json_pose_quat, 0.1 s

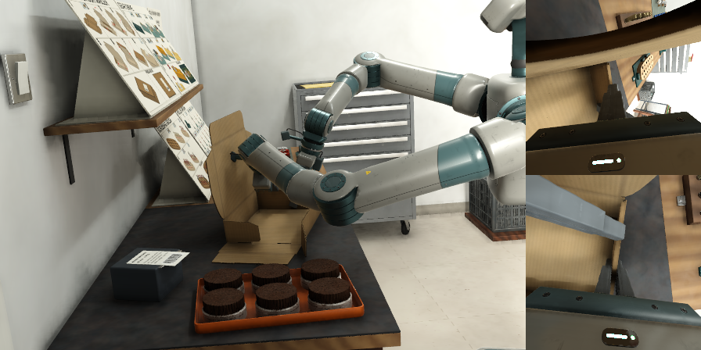R 667 -145 24, 35 -3 -94, -4 -100 2, 9. L 725 -139 75, 1 -80 -60, -2 -60 80, 0. Base. Camera 333 1547 519, 24 -94 -23, -97 -23 -8
{"right": {"position": [0.667, -0.145, 0.024], "rotation": [0.014, 0.984, -0.016, 0.177], "gripper": 0.009}, "left": {"position": [0.725, -0.139, 0.075], "rotation": [0.445, 0.896, -0.005, 0.007], "gripper": 0.000}, "base": [0.000, 0.000, 0.000]}

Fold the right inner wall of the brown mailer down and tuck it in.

{"right": {"position": [0.669, -0.145, 0.020], "rotation": [0.004, 0.985, -0.017, 0.174], "gripper": 0.000}, "left": {"position": [0.722, -0.118, 0.090], "rotation": [0.415, 0.910, -0.004, 0.011]}}
